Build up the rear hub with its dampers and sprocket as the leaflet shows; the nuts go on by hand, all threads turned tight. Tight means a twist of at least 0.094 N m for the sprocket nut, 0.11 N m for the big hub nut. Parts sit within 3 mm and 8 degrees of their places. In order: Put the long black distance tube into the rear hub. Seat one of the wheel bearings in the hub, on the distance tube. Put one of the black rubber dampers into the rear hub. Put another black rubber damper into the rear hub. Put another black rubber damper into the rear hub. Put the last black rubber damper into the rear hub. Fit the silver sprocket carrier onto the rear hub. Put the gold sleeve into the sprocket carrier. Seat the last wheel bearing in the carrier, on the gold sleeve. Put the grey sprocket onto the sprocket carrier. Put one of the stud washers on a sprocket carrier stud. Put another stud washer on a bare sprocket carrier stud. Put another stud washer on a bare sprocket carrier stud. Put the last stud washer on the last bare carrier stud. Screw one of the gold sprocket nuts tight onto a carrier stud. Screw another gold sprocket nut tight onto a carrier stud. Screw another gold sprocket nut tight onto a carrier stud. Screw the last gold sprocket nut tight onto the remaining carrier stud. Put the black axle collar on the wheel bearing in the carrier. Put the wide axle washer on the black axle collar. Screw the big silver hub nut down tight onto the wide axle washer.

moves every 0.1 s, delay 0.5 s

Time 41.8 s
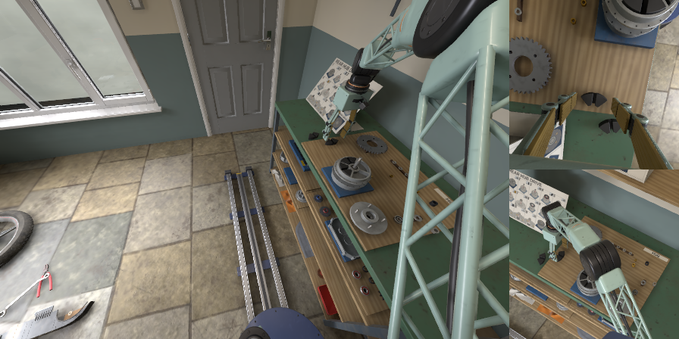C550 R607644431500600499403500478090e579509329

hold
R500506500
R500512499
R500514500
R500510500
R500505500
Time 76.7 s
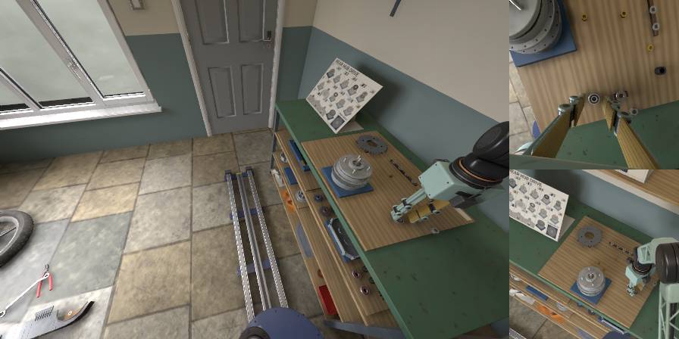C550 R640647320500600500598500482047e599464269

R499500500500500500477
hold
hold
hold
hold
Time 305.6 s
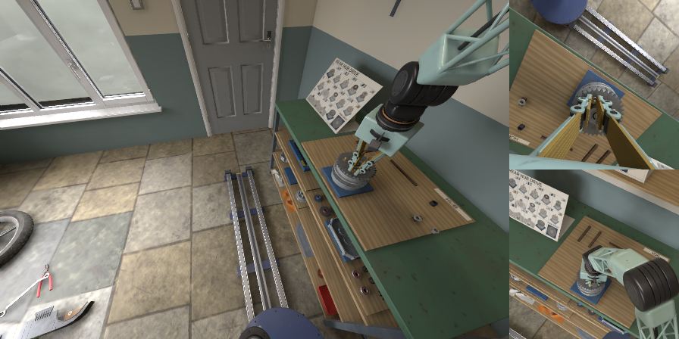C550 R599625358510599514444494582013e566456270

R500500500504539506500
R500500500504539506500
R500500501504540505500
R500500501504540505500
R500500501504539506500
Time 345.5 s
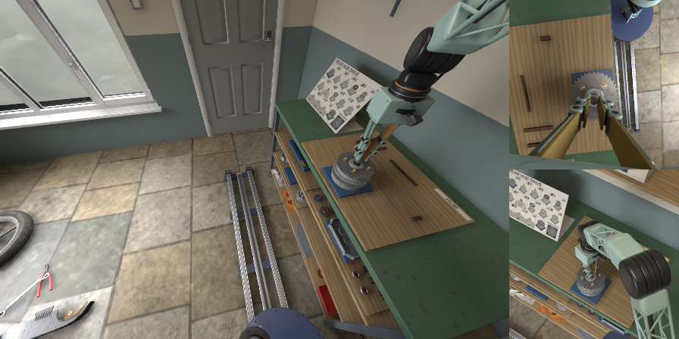C550 R606617369500600500400500506021e573462280

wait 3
R500500500500488500500
R500500500500475500500
R500500500500467500500
R500500500500462500500
R500501499500460500500
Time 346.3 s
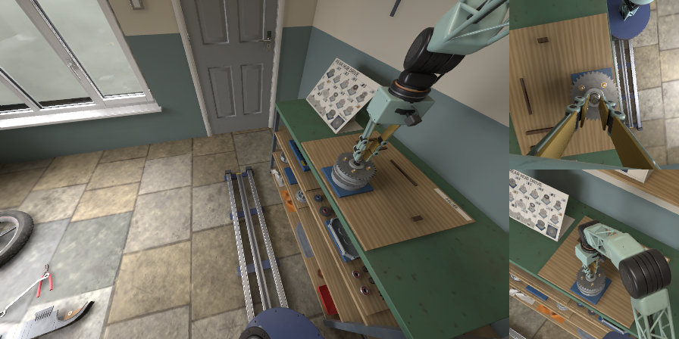C550 R606617369500600500400500508026e573462280

R500501499500459500500
R500500500500459500500
R500500500500460500500
R500500500500460500500
R500500500500459500500
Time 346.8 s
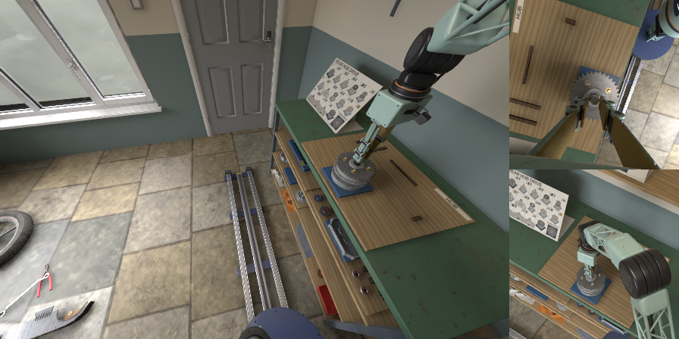C550 R606617369500600500410500456026e573462280

R500500500500459500500
R500500500500460500500
R500500500500460500500
R500500500500460500500
R500500500500460500500
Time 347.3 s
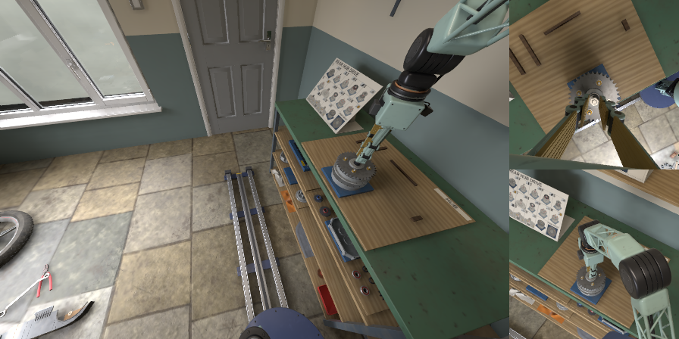C550 R606618368500600500466500406026e573462280

R500500500500460500500
R500500500500459500500
R500500500500459500500
R500500500500460500500
R500500500500460500500
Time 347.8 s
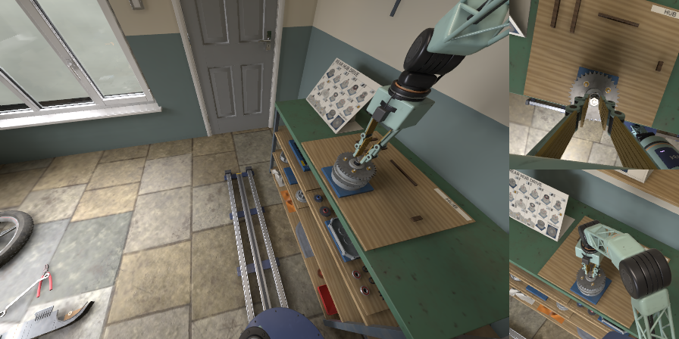C550 R606618368500600500540500409026e573462280

R500500500500459500500
R500500500500459500500
R500500500500460499500
R500500500500460499500
R500500500500460500500
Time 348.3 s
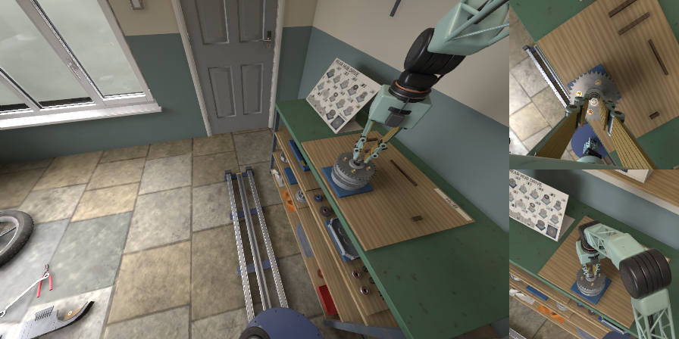C550 R606618368500600500593500462026e573462280

R500501500500460500500
R500501500500460500500
R500500500500459500500
R500500500500459500500
R500500500500459500500
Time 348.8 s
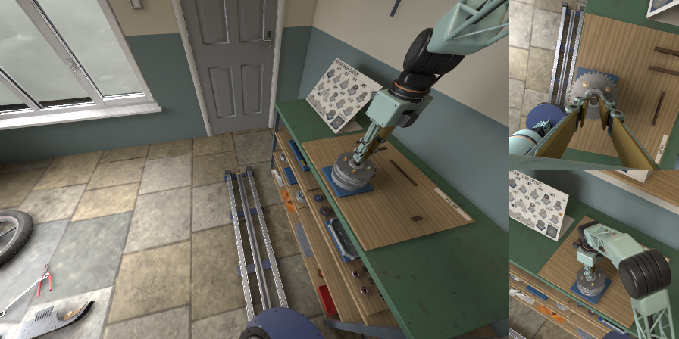C550 R606618368500600500593500537026e573462280

R500500500500460500500
R500500500500460500500
R500500500500459500500
R500500500500461500500
R500500500500468500500
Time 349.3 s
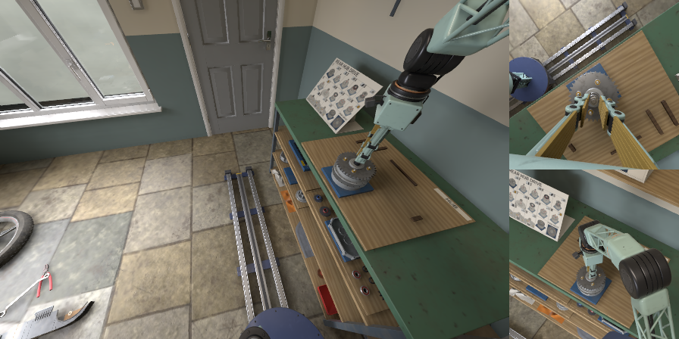C550 R606618368500600500541500591026e573462280

R500499500500477500491
R500500500500488500500
R500500500
hold
hold
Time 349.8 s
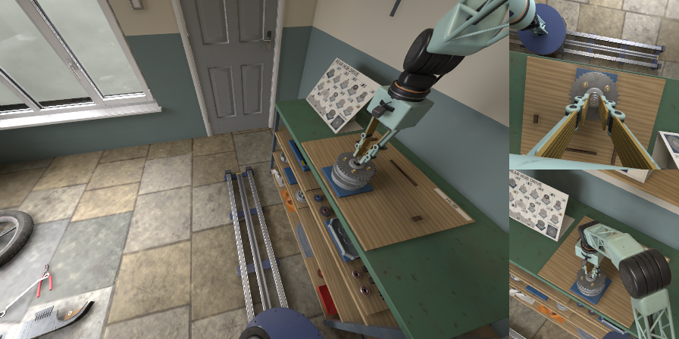C550 R606618368500600500469500595026e573462280

hold
R500500500500512500500
R500500500500525500500
R500500500500534500500
R500500500500538500500
R500500500500540500500
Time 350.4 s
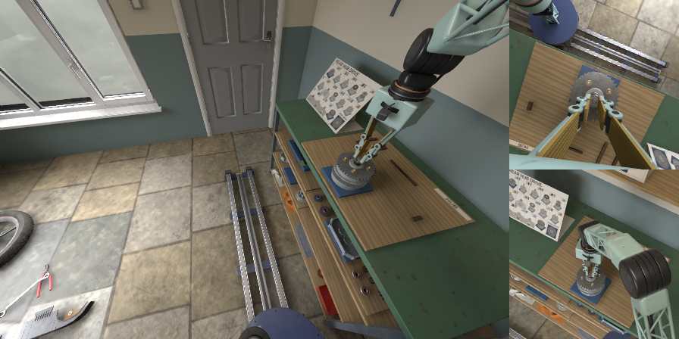C550 R606618368500600500455500589019e573462280

R500500501500541500500
R500500501500541500500
R500500501500540500500
R500500501500540500500
R500500501500541500500
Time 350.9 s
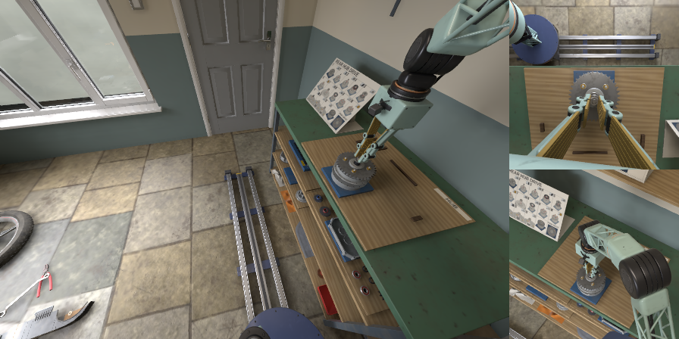C550 R606618368500600500499500600019e573462280

R500500501500541500500
R500500501500541500500
R500500501500540500500
R500500501500540500500
R500500501501541500500
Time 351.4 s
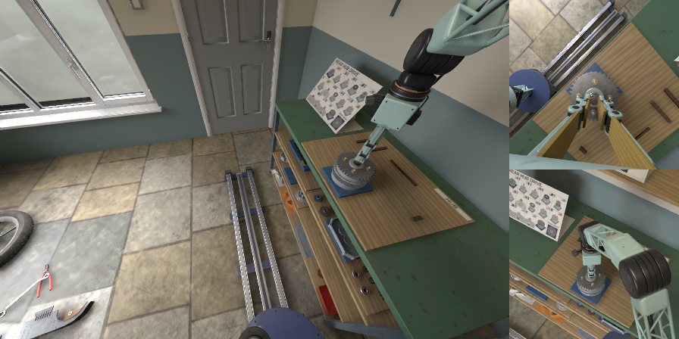C550 R606618368500600500569500573019e573462280

R501500501501541500500
R501500501500540500500
R501500501500540500500
R500500501500540499500
R500500501500541499500
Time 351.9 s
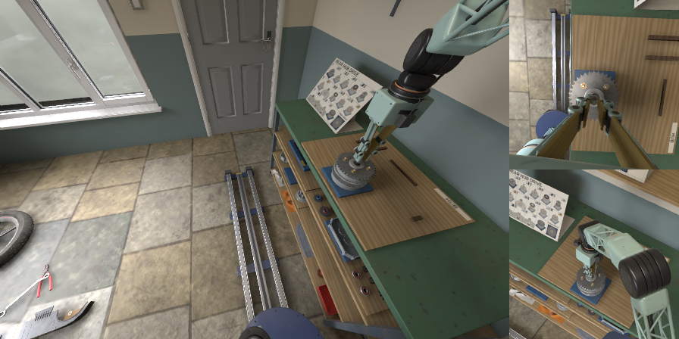C550 R606618368500600499600500505019e573463280

R501500501500541500500
R501500501501540500500
R501500501501540500500
R501500501500540500500
R501500501500541500500
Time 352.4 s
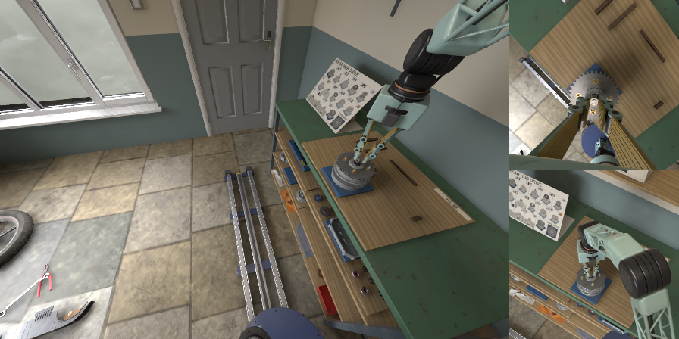C550 R606618368500600500580500441019e573462280

R501500500501541500500
R501500500501541499500
R501500500500540499500
R500500501500540500500
R501500500500540500500
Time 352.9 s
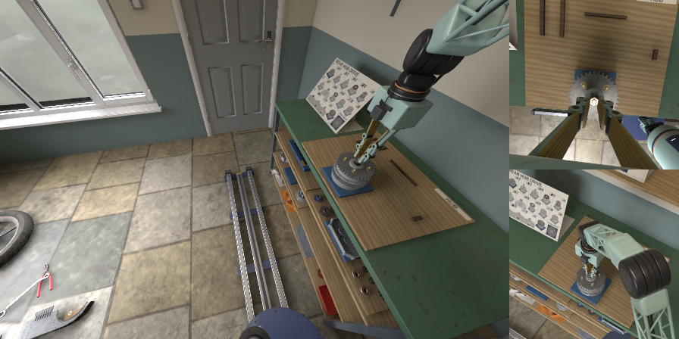C550 R606618368500600500509500400019e573463280

R501500500500540500500
R501500500500541500500
R500500500501541500500
R500500500500539499500
R500500500500532500500
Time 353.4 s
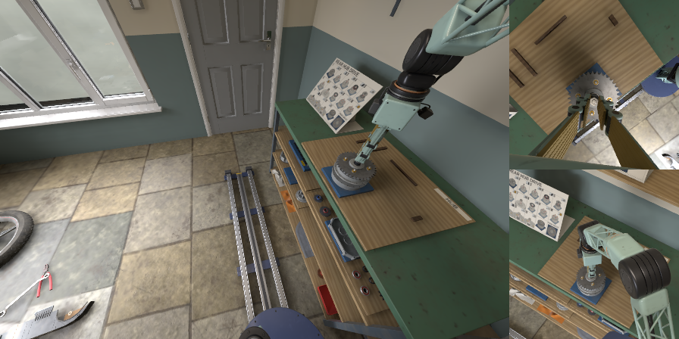C550 R606618368500600500444500417019e573463280

R501500500500523500507
R501500500500512500500
hold
hold
hold
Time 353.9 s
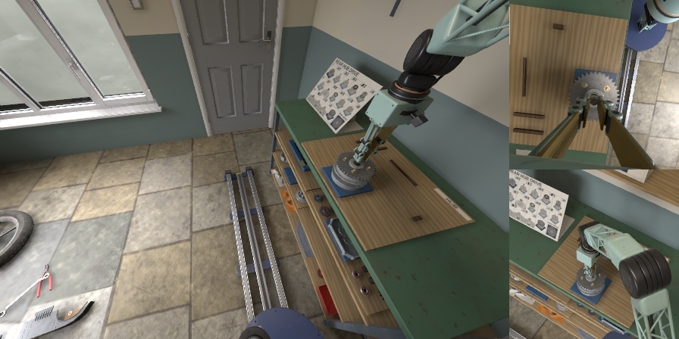C550 R606618368500600500401500486019e573462280

hold
R500500500500488500500
R500500500500475500500
R500500500500467500500
R500500500500462500500
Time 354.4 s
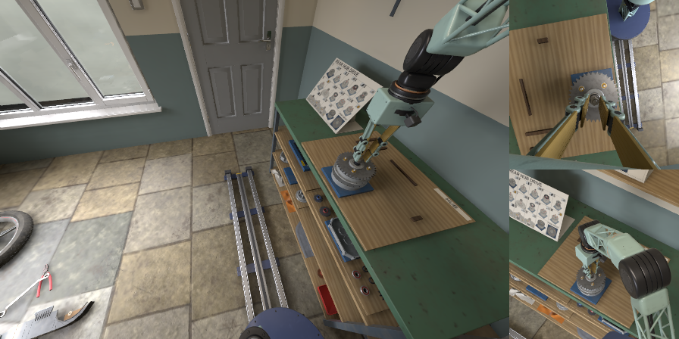C550 R606618368500600500400500508026e573463280

R500500500500460500500
R500500501500460500500
R500500500500459500500
R500500500500459500500
R500500500500460500500
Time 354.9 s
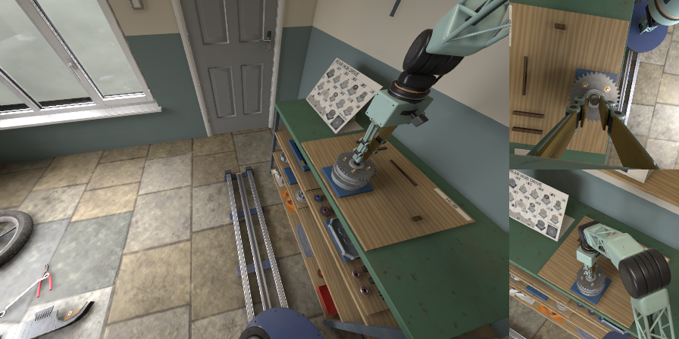C550 R606618368500600500403500477026e573463280

R500500500500460500500
R500500500500460500500
R500500500500460500500
R500500500500460500500
R500500500500459500500
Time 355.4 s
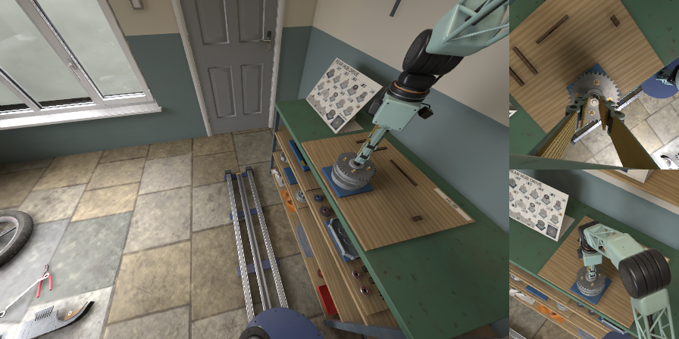C550 R606618368500600500452500412026e573463280

R500500500500459500500
R500500500500460500500
R500500500499460500500
R500500500499460500500
R500500501500460500500
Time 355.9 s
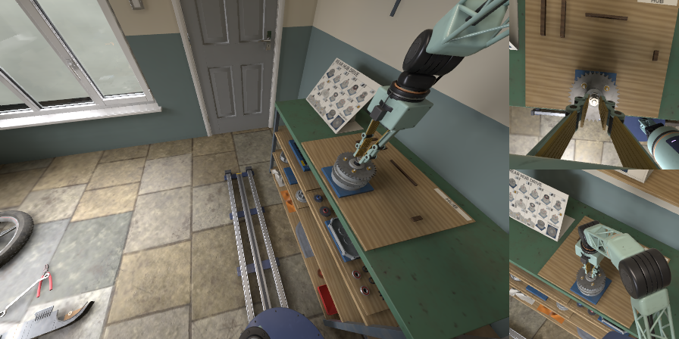C550 R606618368500600500525500403026e573462280

R500500500500460500500
R500500500500460500500
R500500500500460500500
R500500500500459500500
R500500500500459500500
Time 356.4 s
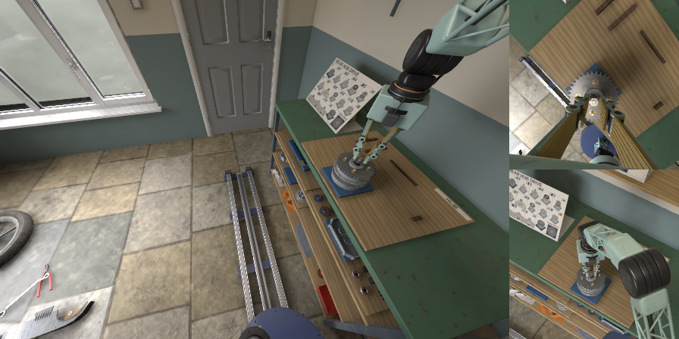C550 R606618369500600500585500448026e573463280

R500500500500460500500
R500500500500460500500
R500500500500460500500
R500500500500460500500
R500500500500460500500
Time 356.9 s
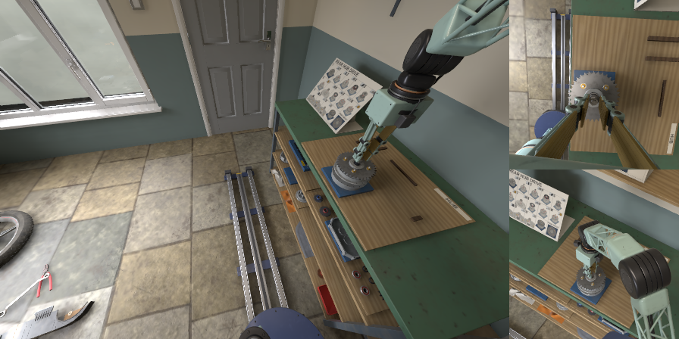C550 R606618369500600500598500521026e573463280

R500500500500460500500
R500500500500460500500
R500500500500460500500
R500500500500460500500
R500500500500461500500
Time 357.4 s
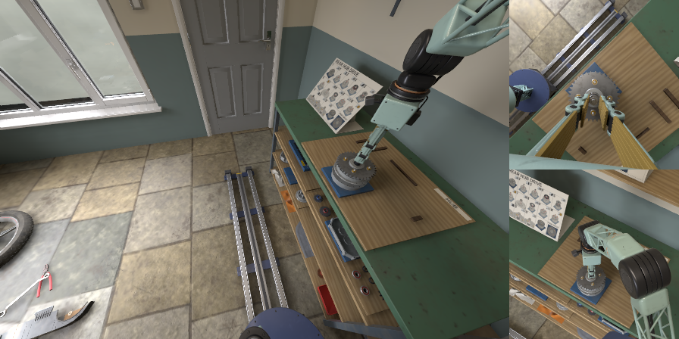C550 R606618369500600500563500578026e573463280

R500500499500468500500
R500500500500477500491
R500500500500488500500
hold
hold
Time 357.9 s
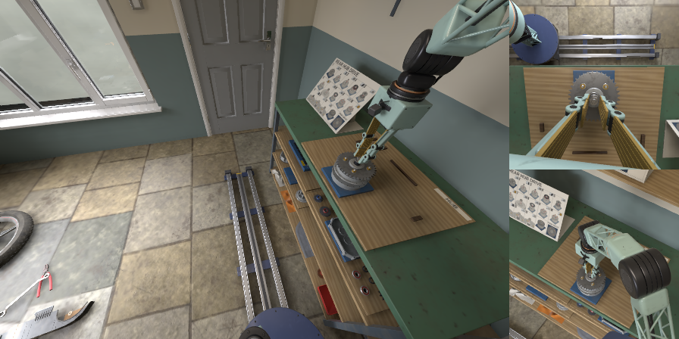C550 R606618369500600500484500599026e573463280

hold
hold
hold
hold
hold
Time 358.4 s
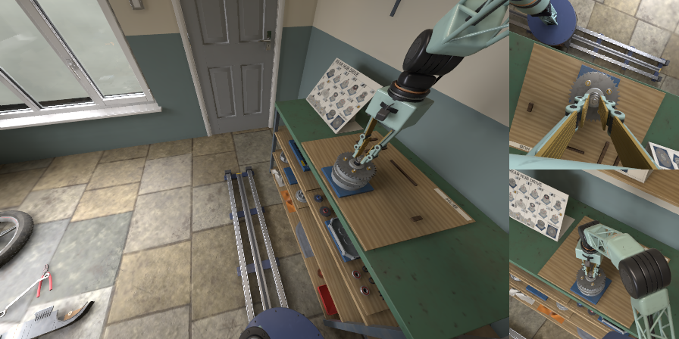C550 R606618368500600500457500590026e573462280

hold
R500500500500512500500
R500500500500524500500
R500500500500533500500
R500500500500538500500
R500500500500540500500
R500500500500541500500
